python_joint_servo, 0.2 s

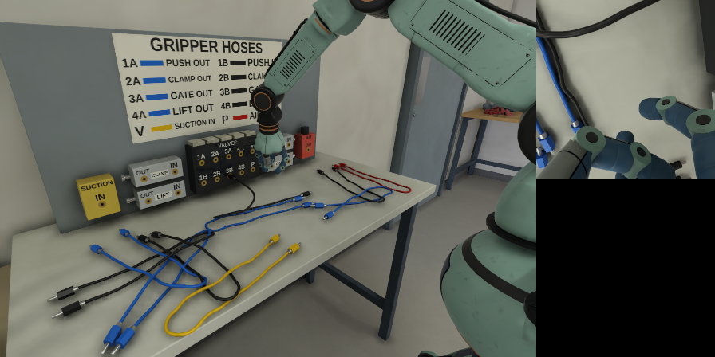R joints -10 41 85 -23 39 82, 599 46 94, 20 -20 -96, 54 -79 28, 33, tips 0 28 102, 19 11 146, -20 11 146. Torso joints 281. Base. Camera -55 592 413, 72 -59 -37, -64 -77 -1
arm.servo_j([-0.166, 0.716, 1.492, -0.409, 0.672, 1.431])
arm.gripper.move(0.033)
arm.move_thumb(0.000, 0.028, 0.102)
arm.move_index(0.019, 0.011, 0.146)
arm.move_middle(-0.020, 0.011, 0.146)
torso.move(0.281)
base.move(0.000, 0.000, 0.000)

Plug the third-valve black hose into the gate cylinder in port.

arm.servo_j([-0.148, 0.735, 1.454, -0.419, 0.818, 1.759])
arm.move_index(0.019, 0.012, 0.147)
arm.move_middle(-0.019, 0.012, 0.146)
